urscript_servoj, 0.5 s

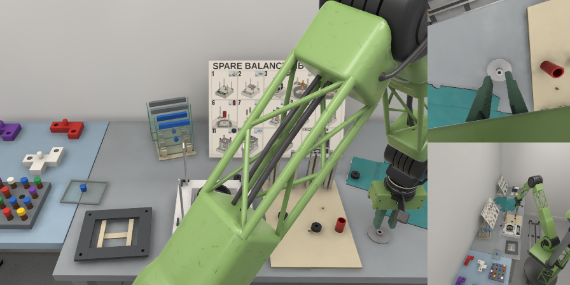R joints 18 37 114 0 29 -53, 740 -224 37, 0 0 -100, -57 82 0, 26. Torso joints 577. Base. Camera 7 -235 814, 62 45 -64, 58 -82 -1
servoj([0.3167, 0.6476, 1.9895, -0.0084, 0.5063, -0.9180])
rq_move(191)
set_torso([0.577])
set_base([0.000, 0.000, 0.0000])

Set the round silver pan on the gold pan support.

servoj([0.3142, 0.6741, 2.0001, -0.0104, 0.4692, -0.9136])
